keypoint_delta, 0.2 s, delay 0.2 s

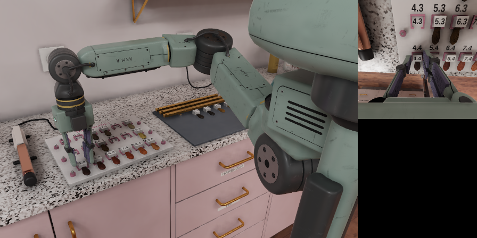R -254 431 631, 0 100 0, 81 0 58, 28. Base. Camera 476, 0 45 89, 100 -1 0

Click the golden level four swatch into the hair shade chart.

R536476538496500498503500503 B500500500
